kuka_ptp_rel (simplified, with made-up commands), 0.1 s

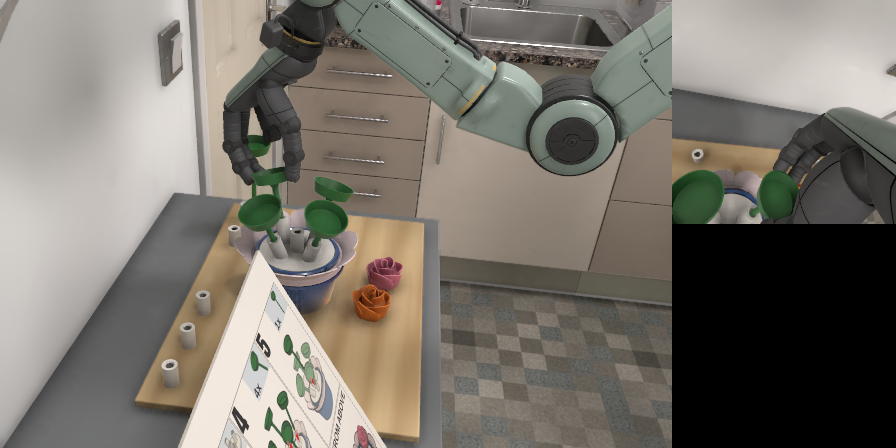R joints -6 34 87 -2 -102 22, 702 90 179, -29 17 -94, 92 -23 -32, 47, tips 19 22 148, 31 88 150, 8 89 150, -13 51 67. Torso joints 788. Camera 359 838 603, 27 -81 -52, -94 -34 5

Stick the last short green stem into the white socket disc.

PTP_REL {A1 -0.06, A2 -0.21, A3 -0.15, A4 -0.01, A5 0.35, A6 0.07}
GRIP(32.7)
